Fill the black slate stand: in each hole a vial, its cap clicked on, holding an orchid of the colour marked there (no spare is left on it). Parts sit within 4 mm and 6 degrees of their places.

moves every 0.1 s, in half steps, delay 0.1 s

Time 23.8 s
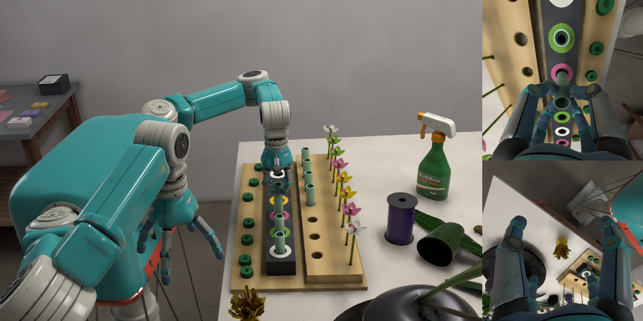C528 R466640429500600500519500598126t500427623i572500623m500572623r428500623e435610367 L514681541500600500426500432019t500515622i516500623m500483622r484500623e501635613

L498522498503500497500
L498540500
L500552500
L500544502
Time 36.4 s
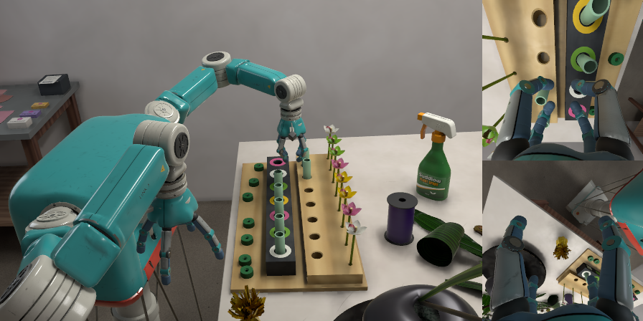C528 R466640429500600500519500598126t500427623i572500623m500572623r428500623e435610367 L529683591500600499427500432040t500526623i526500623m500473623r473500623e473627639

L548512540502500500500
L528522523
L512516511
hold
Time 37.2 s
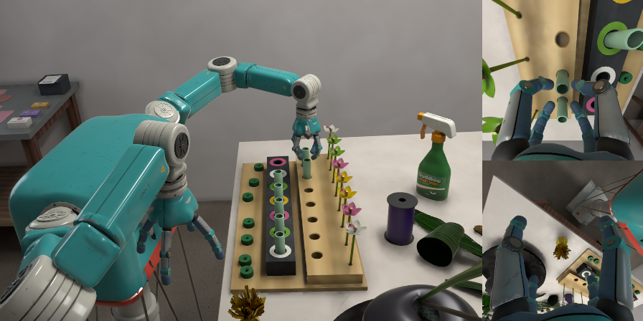C528 R466640429500600500519500598126t500427623i572500623m500572623r428500623e435610367 L539687598500600500427500432040t500526623i526500623m500473623r473500623e477631637

L500538500t500496500i496500500m500504500r505500500
L500536500
L500524502t500496500i496500500m500504500r505500500
L498512500t500496500i496500500m500504500r505500500
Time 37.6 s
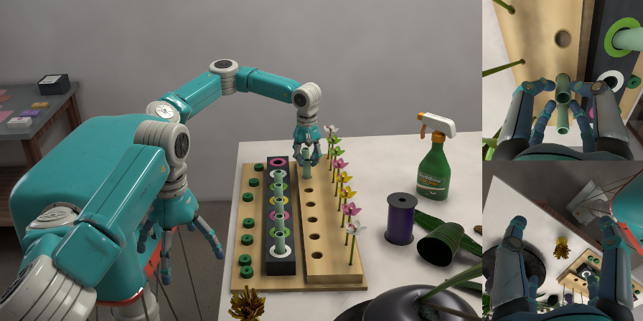C528 R466640429500600500519500598126t500427623i572500623m500572623r428500623e435610367 L539694599500600500427500432033t500523623i523500623m500477623r478500623e478633637

Li496500500m500504500r505500500
Lt500496500i496500500m500504500r505500500
L500492500t500496500i496500500m500504500r505500500
L500466500i496500500m500504500r503500500
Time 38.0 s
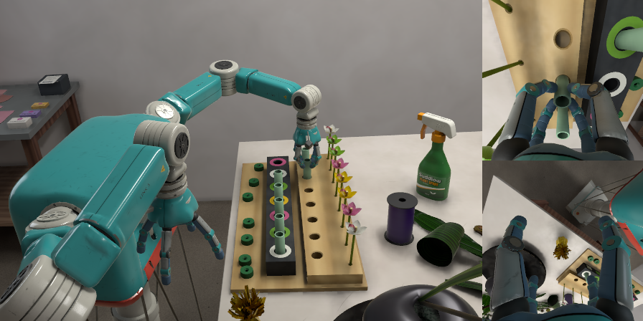C528 R466640429500600500519500598126t500427623i572500623m500572623r428500623e435610367 L539695598500600500427500432024t500518623i519500623m500481623r482500623e478634637

L494438501t500501500i501500500m500502500r500500499
L473428502t500496498i494500497m500506497r508500496
L448434503t500492496i487500494m500512494r514500493
L423458503t500488494i483500491m500516491r518500491
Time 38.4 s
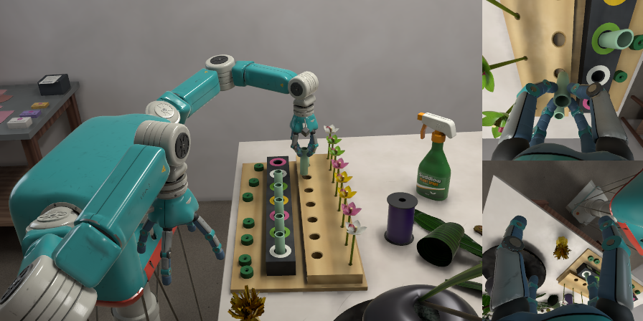C528 R466640429500600500519500598126t500427623i572500623m500572623r428500623e435610367 L536683599500600500427500432021t500518623i519500623m500483623r484500623e476630638

L409486504t500489495m500514493r516500492
L420504502
L442510501
L473506500m500514493
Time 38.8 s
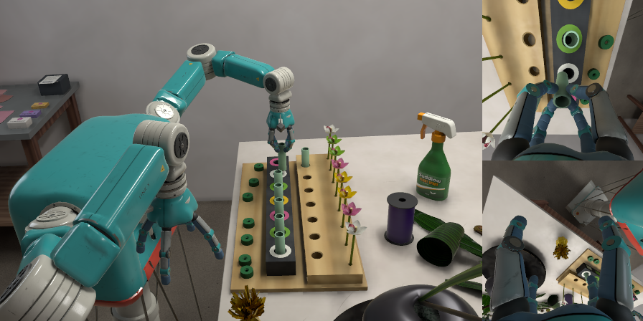C528 R466640429500600500519500598126t500427623i572500623m500572623r428500623e435610367 L519681599500600500427500432019t500516622i518500622m500484622r485500623e462622643

L492502500
hold
hold
L499506504
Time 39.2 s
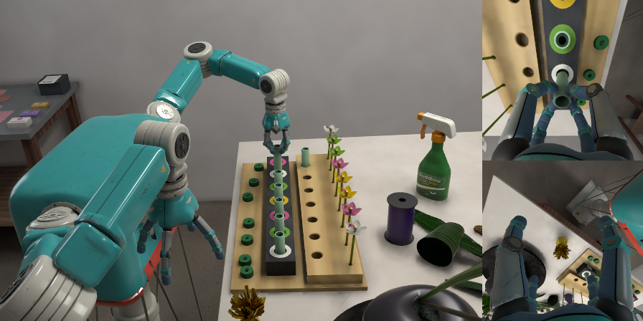C528 R466640429500600500519500598126t500427623i572500623m500572623r428500623e435610367 L517682599500600500427500432019t500516622i518500622m500484622r485500623e459620644

L499520504498500500500
L499540504
L500552502
L498544500
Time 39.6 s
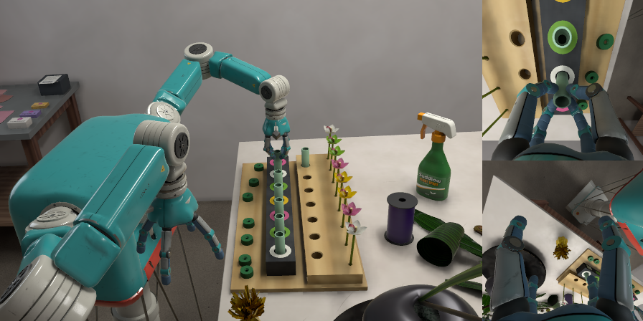C528 R466640429500600500519500598126t500427623i572500623m500572623r428500623e435610367 L516688600500600499427499432019t500516622i518500622m500484622r485500623e459621644

L498528500
L498512500
hold
hold
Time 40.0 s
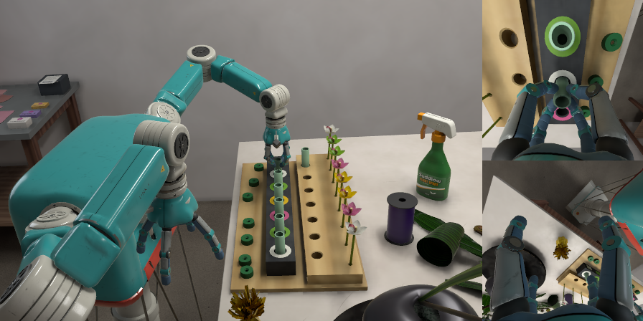C528 R466640429500600500519500598126t500427623i572500623m500572623r428500623e435610367 L516694600500600499427500432019t500516622i517500622m500484622r485500623e460623644

hold
Lt500495498i492500497m500507497r508500497
L498498502t500499500i499500500m500501500r501500500
Lt500502500i501500500m500499500r499500500
L500498500t500503500i502500500m500497500r497500500
L500496500t500504500i503500500m500496500r496500500
L498490500t500507500i507500500m500492500r491500500
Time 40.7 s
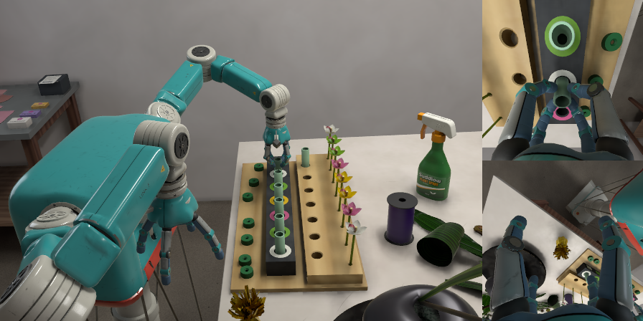C528 R466640429500600500519500598126t500427623i572500623m500572623r428500623e435610367 L516694600500600499427499432025t500519623i520500623m500481622r482500623e460623644

L498476500
L502464502
L517454514t500502500r497500500
L535454528
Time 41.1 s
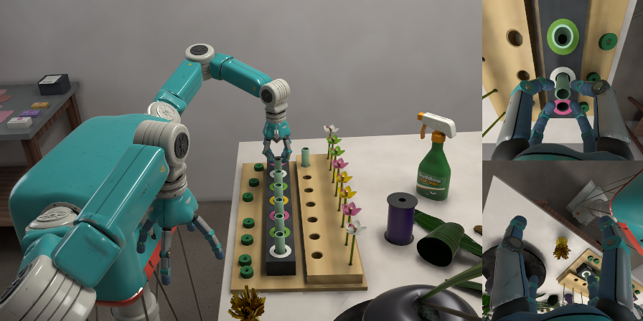C528 R466640429500600500519500598126t500427623i572500623m500572623r428500623e435610367 L517688600500600499427499432038t500525623i526500623m500474622r475500623e460622644

L554472543r499500500
L570488553
L575498558e540520488
L568502554m500499501
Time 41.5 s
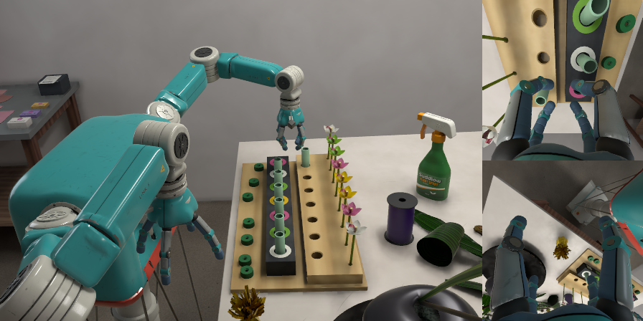C528 R466640429500600500519500598126t500427623i572500623m500572623r428500623e435610367 L530683610500600499427499432039t500526623i526500623m500474623r474500623e464624643

L549512538
L528522523502500498500
L512516511
hold
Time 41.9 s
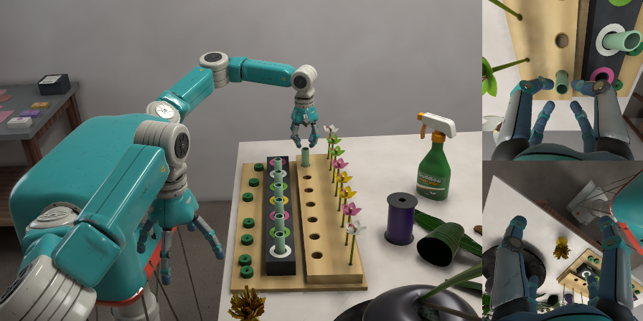C528 R466640429500600500519500598126t500427623i572500623m500572623r428500623e435610367 L540687618500600500427500432040t500526623i526500623m500473623r473500623e470628641

hold
hold
L498518500t500496500i497500500m500505500r504500500
L498536500i496500500m500506500r505500500
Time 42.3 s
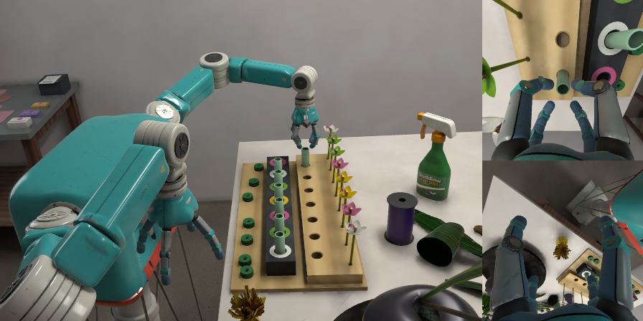C528 R466640429500600500519500598126t500427623i572500623m500572623r428500623e435610367 L540688618500600500427500432040t500526623i526500623m500473623r474500623e471628641

L498536500t500496500i496500500m500506500r505500500
L498524500t500496500i496500500m500506500r505500500
L498510500t500496500i496500500m500506499r505500500
Lt500496500i496500500m500506499r505500500
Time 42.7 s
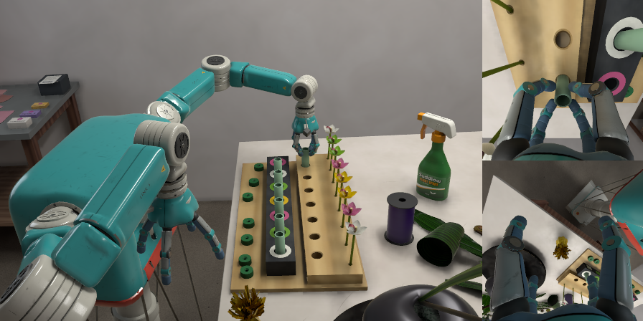C528 R466640429500600500519500598126t500427623i572500623m500572623r428500623e435610367 L540695618500600500427500432027t500521623i522500623m500480624r479500623e471631641

L498498502t500496500i496500500m500506500r505500500
L498492502t500496500i496500500m500505500r505500500
L498468500t500501500i496500500m500499500r501500500
L494440499i497500500m500499499r500500499
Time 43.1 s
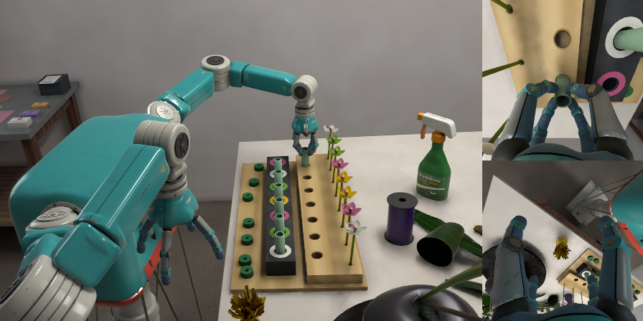C528 R466640429500600500519500598126t500427623i572500623m500572623r428500623e435610367 L540694618500600500427500432021t500518624i518500623m500483624r483500624e471631641

L473428500t500494497i494500497m500509496r508500496
L450432503t500489496i488500494m500516493r515500493
L423458505t500490496
L409486504
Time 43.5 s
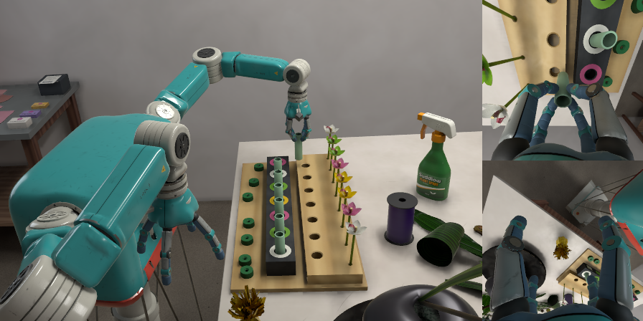C528 R466640429500600500519500598126t500427623i572500623m500572623r428500623e435610367 L532680618501600500427501432019t500517623i517500623m500484623r484500623e465624642

L421504503
L446510502500500502500
L473508502
L491502502
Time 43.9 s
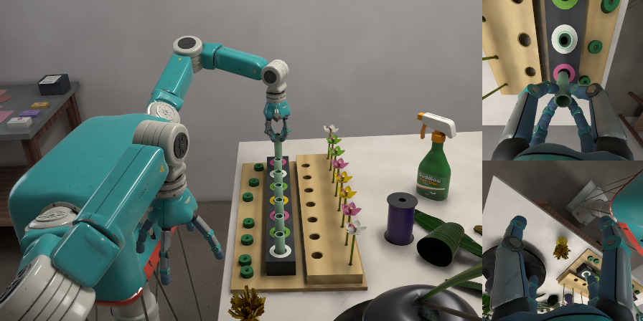C528 R466640429500600500519500598126t500427623i572500623m500572623r428500623e435610367 L517681619500600500427500432019t500517623i517500623m500484623r484500623e451615645

L498498500
hold
hold
hold
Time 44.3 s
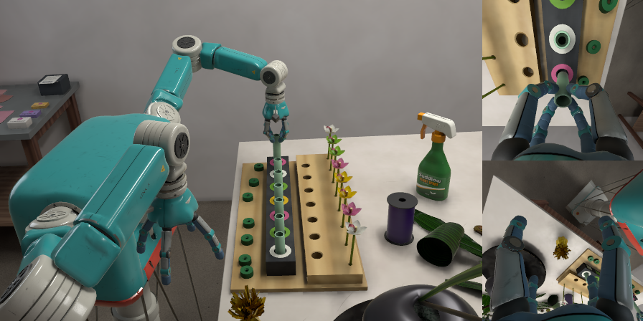C528 R466640429500600500519500598126t500427623i572500623m500572623r428500623e435610367 L517681619500600500427500432019t500517623i517500623m500484623r484500623e450615645

hold
L502498500
hold
hold
hold
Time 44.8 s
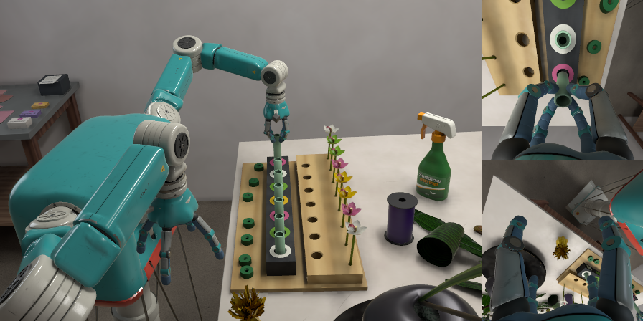C528 R466640429500600500519500598126t500427623i572500623m500572623r428500623e435610367 L517682619500600500427500432019t500517623i517500623m500484623r484500623e450615645

L498508502498500498500
L497520503
L497538503498500500500
L498552502
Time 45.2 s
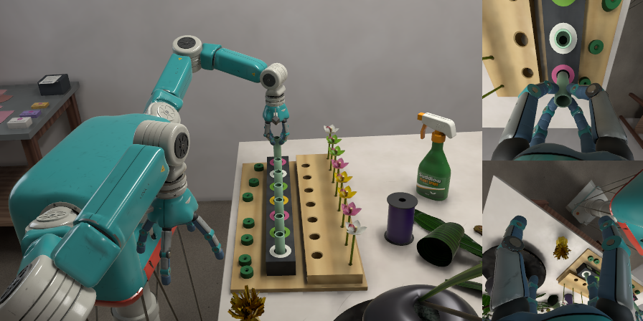C528 R466640429500600500519500598126t500427623i572500623m500572623r428500623e435610367 L517685619501600499427500432019t500517623i517500623m500484623r484500623e450615645

L498544500
L498528500
L500512500
hold
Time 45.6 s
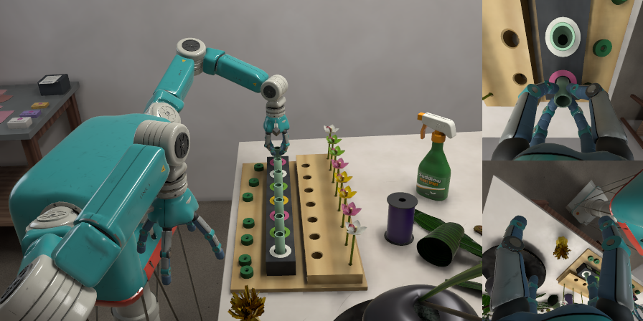C528 R466640429500600500519500598126t500427623i572500623m500572623r428500623e435610367 L517693619501600498427499432019t500517623i517500623m500484623r484500623e452617645

L498502502t500490495i488500494m501515492r515500493
Lt500489495i487500493m501517491r516500492
Lt500491496i489500495m501514493r513500494
Lt500497499i496500499m500505499r504500499
L500500502t500501500i501500500m500499500r499500500
Lt500502500i502500500m500498500r498500500
L498498500t500503500i503500500m500497500r497500500
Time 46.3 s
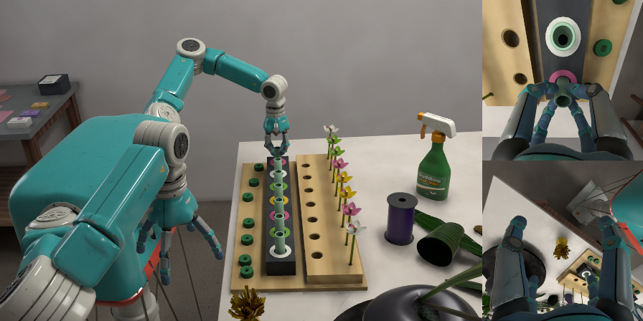C528 R466640429500600500519500598126t500427623i572500623m500572623r428500623e435610367 L517693619501600499427500432022t500518623i518500623m500483624r483500624e452617645

L498496500t500504500i504500500m500496500r496500500
L498490500t500512500i512500500m500487500r488500500
L500476500500506500500t500512500i513500500m500486500r486500500
L496462501500512500500r489500500
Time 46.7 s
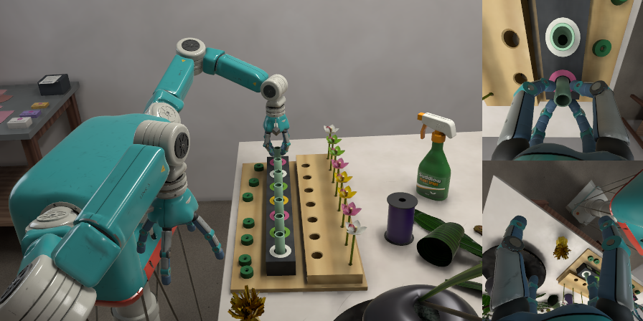C528 R466640429500600500519500598126t500427623i572500623m500572623r428500623e435610367 L517692619500600498426499432037t500527623i525500623m500476624r476500624e452617645

L483452511502512498500
L467450519502512500500
L441468532500514500500
L428496539500514500500e427456489
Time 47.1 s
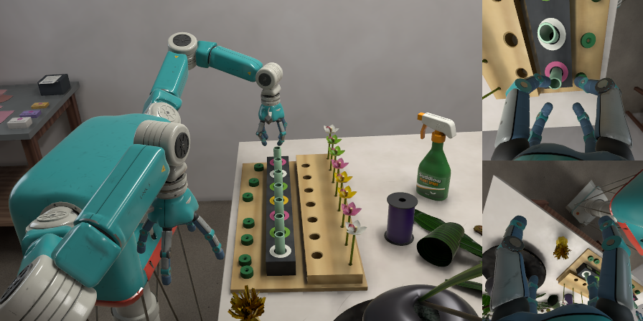C528 R466640429500600500519500598126t500427623i572500623m500572623r428500623e435610367 L512683622500600499420500440051t500532623i532500623m500468624r467500624e446612644

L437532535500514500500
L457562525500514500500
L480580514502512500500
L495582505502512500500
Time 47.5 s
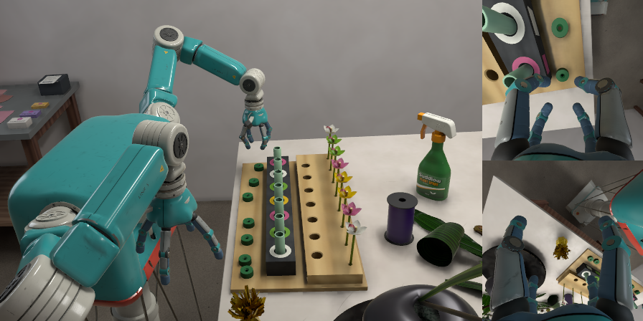C528 R466640429500600500519500598126t500427623i572500623m500572623r428500623e435610367 L500692629500600500414500449052t500533623i533500623m500467624r467500624e436606643

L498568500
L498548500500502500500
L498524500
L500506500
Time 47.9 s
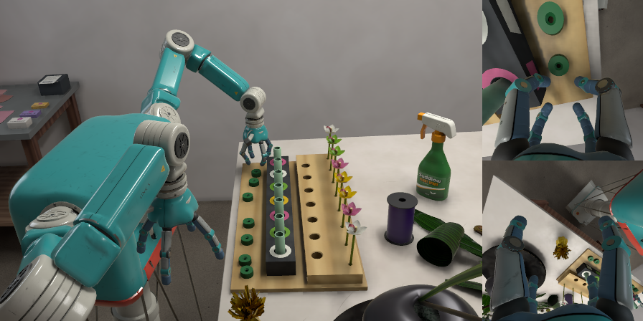C528 R466640429500600500519500598126t500427623i572500623m500572623r428500623e435610367 L500706629500600500412500453052t500533623i533500623m500467624r467500624e441610644

hold
hold
L498478500500496500500t500499500i499500500m500502499r502500499
L498454500500490500500m500501500
L498428500500486500500m500501500r501500500
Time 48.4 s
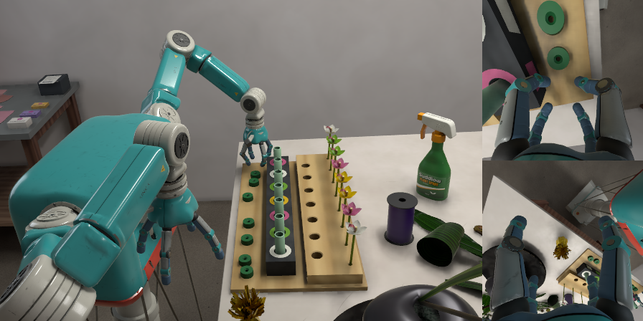C528 R466640429500600500519500598126t500427623i572500623m500572623r428500623e435610367 L500705629500600500412500452051t500532623i533500623m500468623r467500623e441610644

L497412495500486500500
L494412482500488500500
L491430465500488502500
L487484448500486502500
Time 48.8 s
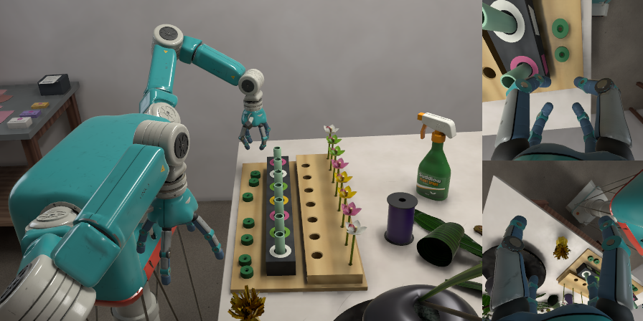C528 R466640429500600500519500598126t500427623i572500623m500572623r428500623e435610367 L500688627500600500418501443050t500532623i532500623m500469623r468500623e434604642

L485538439500486500500
L490576461500486500500
L497588487500488500500
L498578498500492500500
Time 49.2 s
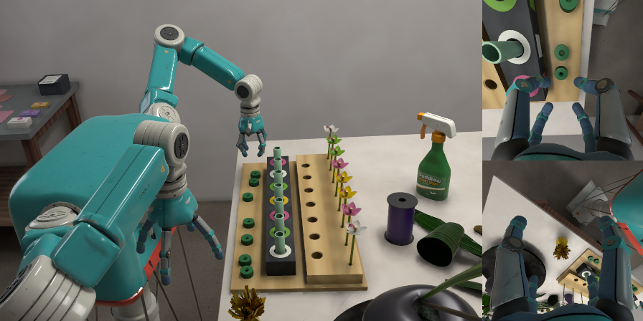C528 R466640429500600500519500598126t500427623i572500623m500572623r428500623e435610367 L497693617500600500424500435050t500532623i532500623m500469623r468500623e438606642

L498556500
L498530500
hold
hold
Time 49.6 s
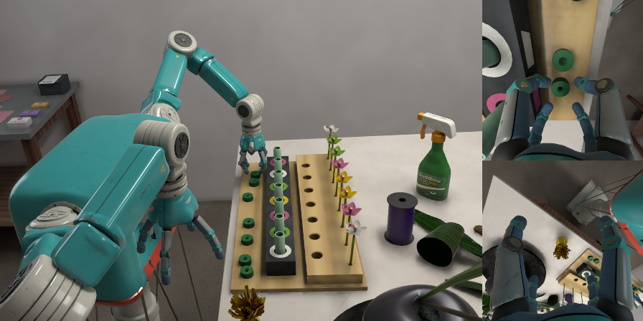C528 R466640429500600500519500598126t500427623i572500623m500572623r428500623e435610367 L497706616500600500427500432050t500532623i532500623m500469623r468500623e444611644

hold
L500516502t500495500i495500500m500505500r505500500
L499534504
L498526502t500495500i495500500m500506500r505500500
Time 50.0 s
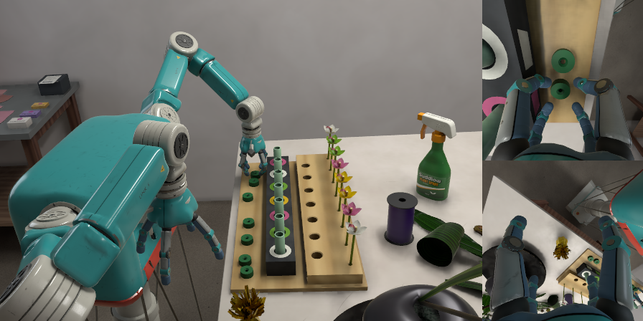C528 R466640429500600500519500598126t500427623i572500623m500572623r428500623e435610367 L497709616500600500426500432045t500529623i530500623m500471623r470500623e445612644

Lt500495500i495500500m500506500r506500500
L498498500t500495500i495500500m500506500r505500500
Lt500495500i495500500m500506500r506500500
Lt500495500i495500500m500506500r506500500
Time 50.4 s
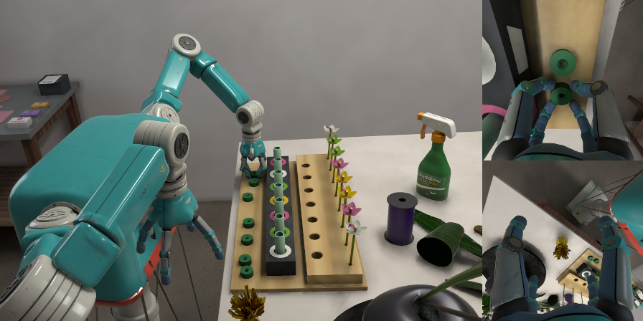C528 R466640429500600500519500598126t500427623i572500623m500572623r428500623e435610367 L497712616500600500426500432032t500523623i524500623m500477624r476500623e446614645

Lt500495500i495500500m500503500r506500500
Lt500500499i500500499m500501499r503500500
L500492500t500495498i493500497m500509496r507500497
L500470500t500491495i487500494m500515493r513500493
